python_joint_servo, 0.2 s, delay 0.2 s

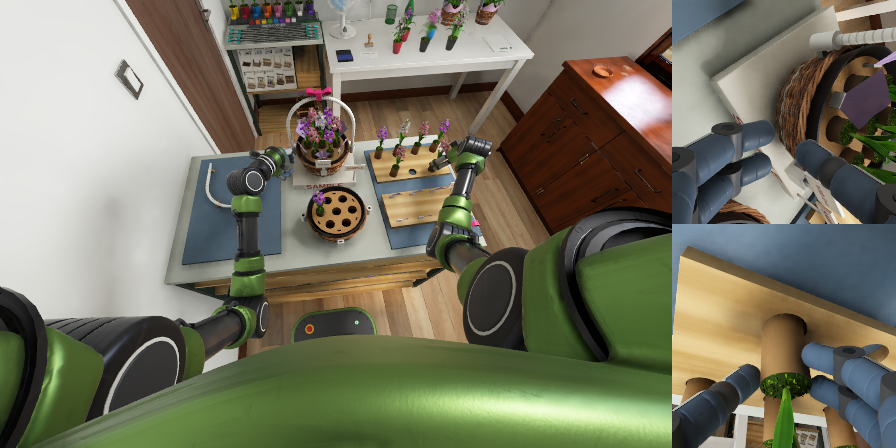R joints 31 30 69 2 -52 -143, 694 -516 74, 40 24 -88, -53 85 0, 27, tips 0 -23 146, 12 20 147, -12 22 147. L joints -6 7 112 36 -49 141, 652 85 192, 55 -26 -79, 61 -51 60, 13, tips 0 16 145, 12 -14 146, -12 -15 146. Torso joints 658. Base. Camera 97 -9 804, 44 -6 -89, -13 -99 0
right.servo_j([0.537, 0.525, 1.210, 0.026, -0.905, -2.491])
right.gripper.move(0.027)
right.move_thumb(0.000, -0.023, 0.146)
right.move_index(0.012, 0.020, 0.147)
right.move_middle(-0.012, 0.022, 0.147)
left.servo_j([-0.100, 0.131, 1.949, 0.630, -0.860, 2.460])
left.gripper.move(0.013)
left.move_thumb(0.000, 0.016, 0.145)
left.move_index(0.012, -0.014, 0.146)
left.move_middle(-0.012, -0.015, 0.146)
torso.move(0.658)
base.move(0.000, 0.000, 0.000)

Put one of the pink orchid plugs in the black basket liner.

right.servo_j([0.538, 0.527, 1.222, 0.027, -0.919, -2.492])
right.gripper.move(0.010)
right.move_thumb(0.000, -0.013, 0.143)
right.move_index(0.012, 0.015, 0.145)
right.move_middle(-0.012, 0.015, 0.145)
left.gripper.move(0.014)
left.move_index(0.012, -0.015, 0.146)
